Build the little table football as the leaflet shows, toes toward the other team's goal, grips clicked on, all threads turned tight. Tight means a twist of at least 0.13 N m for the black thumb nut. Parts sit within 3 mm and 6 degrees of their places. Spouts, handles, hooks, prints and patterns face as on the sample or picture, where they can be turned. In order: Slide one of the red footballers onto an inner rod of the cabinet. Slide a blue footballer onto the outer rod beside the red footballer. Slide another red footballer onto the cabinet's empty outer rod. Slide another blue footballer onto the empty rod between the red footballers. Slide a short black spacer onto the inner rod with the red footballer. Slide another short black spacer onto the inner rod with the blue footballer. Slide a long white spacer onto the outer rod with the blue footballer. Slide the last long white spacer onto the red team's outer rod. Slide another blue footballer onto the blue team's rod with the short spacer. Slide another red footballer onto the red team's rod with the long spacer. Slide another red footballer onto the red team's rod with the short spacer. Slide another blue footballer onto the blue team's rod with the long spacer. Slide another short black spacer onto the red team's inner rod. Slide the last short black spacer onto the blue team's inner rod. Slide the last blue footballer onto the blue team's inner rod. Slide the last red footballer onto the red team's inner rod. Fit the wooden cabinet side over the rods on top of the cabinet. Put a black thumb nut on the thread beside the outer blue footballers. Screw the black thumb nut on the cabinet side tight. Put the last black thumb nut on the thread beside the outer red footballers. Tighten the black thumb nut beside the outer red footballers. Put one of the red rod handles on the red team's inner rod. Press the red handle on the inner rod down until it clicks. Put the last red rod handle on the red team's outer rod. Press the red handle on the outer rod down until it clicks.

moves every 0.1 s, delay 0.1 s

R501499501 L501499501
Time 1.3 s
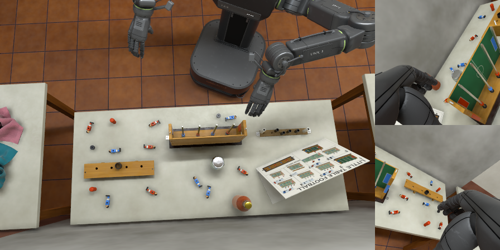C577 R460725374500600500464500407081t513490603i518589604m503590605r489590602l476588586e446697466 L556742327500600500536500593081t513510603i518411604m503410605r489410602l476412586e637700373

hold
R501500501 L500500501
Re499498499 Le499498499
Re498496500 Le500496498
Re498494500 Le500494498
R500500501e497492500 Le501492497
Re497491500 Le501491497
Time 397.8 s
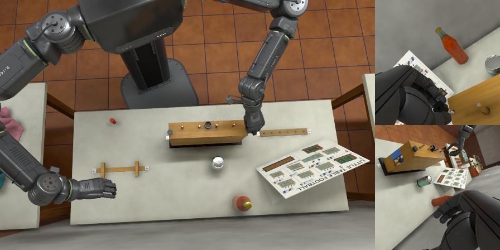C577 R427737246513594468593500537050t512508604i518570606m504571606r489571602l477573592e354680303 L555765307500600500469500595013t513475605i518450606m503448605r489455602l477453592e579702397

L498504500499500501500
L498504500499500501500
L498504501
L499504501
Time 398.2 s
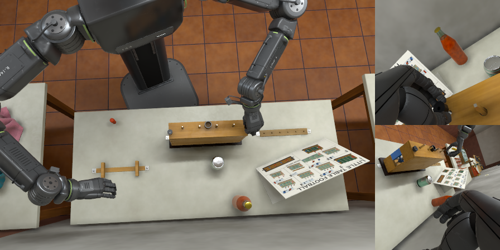C577 R427738246513594468593500537050t512508604i518570606m504571606r489571602l477573592e354680303 L554766307499600499469501595013t513475605i518450606m503448605r489455602l477453592e579702396

L500503500
L501503500
L501502500
L502502500
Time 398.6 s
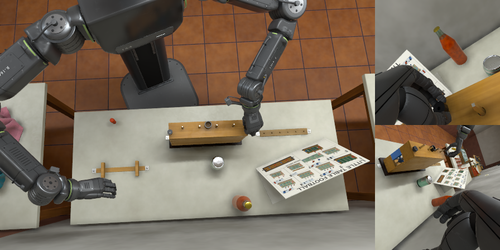C577 R427737246513594468593500537050t512508604i518570606m504571606r489571602l477573592e354680303 L555768307499600499469501595013t513475605i518450606m503448605r489455602l477453592e578703396

L501502500
L500503501
L499503501
L499503501
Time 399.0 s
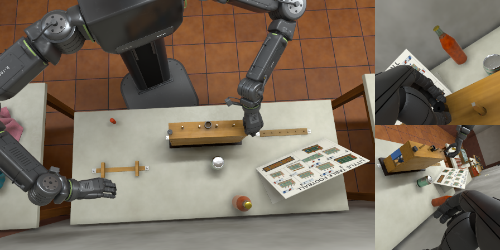C577 R427737246513594468593500537050t512508604i518570606m504571606r489571602l477573592e354680303 L555769307499600499469501595013t513475605i518450606m503448605r489455602l477453592e578703396

L500504501
L500504501
L500504501
hold
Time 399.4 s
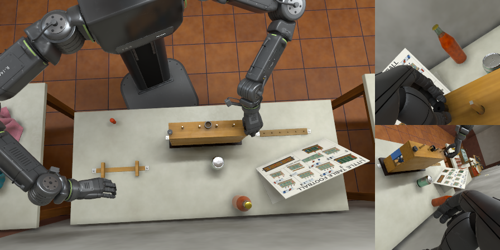C577 R427737246513594468593500537050t512508604i518570606m504571606r489571602l477573592e354680303 L555770307499600499469501595013t513475605i518450606m503448605r489455602l477453592e578704396

hold
hold
L499501501500519500500t501487496i500507498
L499501502500539500500t501486495i500507497m500505498
L500501502500552500500
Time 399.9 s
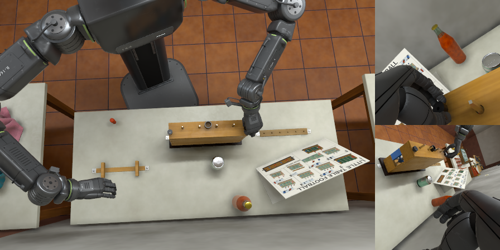C577 R427737246513594468593500537050t512508604i518570606m504571606r489571602l477573592e354680303 L555770307499600499478500598012t513474604i518451605m503448605r489455602l477453592e579702396

L501500501499555500500t501488496e507476491
L502500500498553500500i499507498
L502499499498552500500
L502499499498554500500
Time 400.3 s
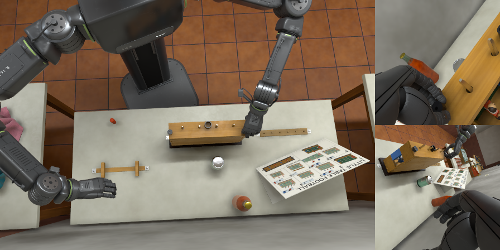C577 R427737246513594468593500537050t512508604i518570606m504571606r489571602l477573592e354680303 L555771307499600500538500592012t514474604i518451605m503448604r489455602l477453592e580696393

L501499499498557500500
L500499498497551501500
L500499498498535502500t497488496m500504499
hold
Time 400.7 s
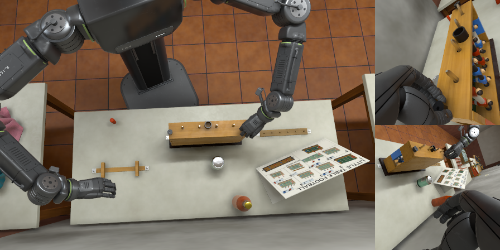C577 R427737246513594468593500537050t512508604i518570606m504571606r489571602l477573592e354680303 L555771307500600499583501555011t517474604i518450605m503449604r489455602l477453592e579700386

Lt495487496m500502499
hold
Lt494487496m501502499
L500500500
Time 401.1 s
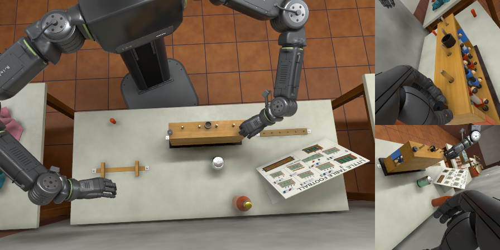C577 R427737246513594468593500537050t512508604i518570606m504571606r489571602l477573592e354680303 L555771307498600499588502547011t516474604i518450605m503450604r489455602l477453592e578700385

hold
hold
hold
L500500499500500500500t495489497
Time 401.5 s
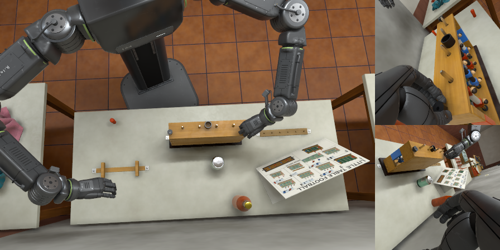C577 R427737246513594468593500537050t512508604i518570606m504571606r489571602l477573592e354680303 L555771308498600499588502547012t515474604i518451605m503449604r489455602l477453592e578700385

Lt498495499i500503499m500501500
Lt501500500i500499500m500499500
Lt501501500r500499500l500499500
Lt500501500i500498500m500498500r500498500l500498500
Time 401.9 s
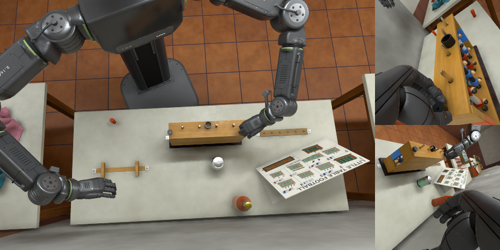C577 R427737246513594468593500537050t512508604i518570606m504571606r489571602l477573592e354680303 L555771307498600499588502547014t515476604i518450605m503448605r489454602l477453592e578700385

Lt499502500i500498500m500497500r500497500l500497500
L499499501t499503500i500496500m500496500r500495500l500495500
Lt498509500i500488500m500490501r500489500l500486500
Lt498514500i500484500m500486501r500479500l499483501
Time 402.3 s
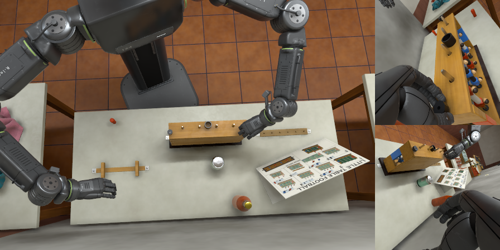C577 R427737246512594468593500537050t512508604i518570606m504571606r489571602l477573592e354680303 L555771307498600499588502547019t515478605i518447605m503445605r489451602l477450592e578700385

L500499501t498517500i500481500m500482500l500480500
Lt499513500i500485500m500486500r500482500l500483498
Lr500489499
Ll501495498
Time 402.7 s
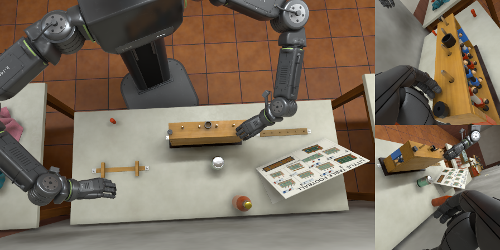C577 R427737246513594468593500537050t512508604i518570606m504571606r489571602l477573592e354680303 L555771307498600499588502547055t513495605i518427606m503427605r489430603l476426592e578700385

hold
hold
hold
L500499501500499500500
L500499500500486500500
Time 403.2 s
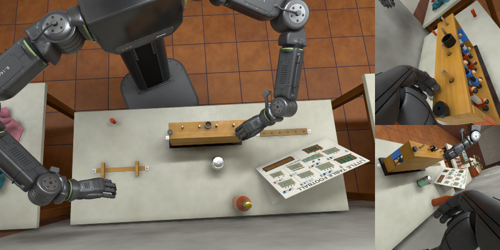C577 R427737246513594468593500537050t512508604i518570606m504571606r489571602l477573592e354680303 L555771307498600499588502547062t513498605i518423606m503424605r489423602l478424591e578700385

L500500499500467499500
L500500500500452500500
L499499501500447500500
L498498501499447501500
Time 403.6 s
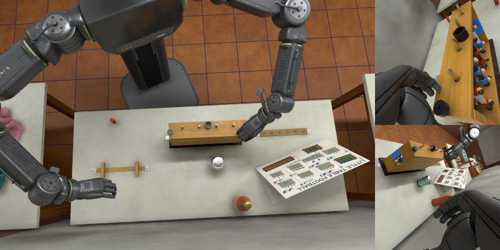C577 R427737246513594468593500537050t512508604i518570606m504571606r489571602l477573592e354680303 L555771307500600500566500575062t513498605i518423606m503424605r489423602l478424591e580697392

L497498500499448502500e499506517
L497499500499447502500
L499499500499444501500
L501498500499444500500
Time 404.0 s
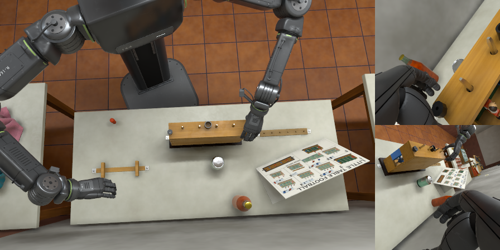C577 R427737246513594468593500537050t512508604i518570606m504571606r489571602l477573592e354680303 L554771307499600500520500598062t513498605i518423606m503424605r489423602l478424591e580699396

L501497502498459500500
L500497505499477499500
L500499508
L499499509
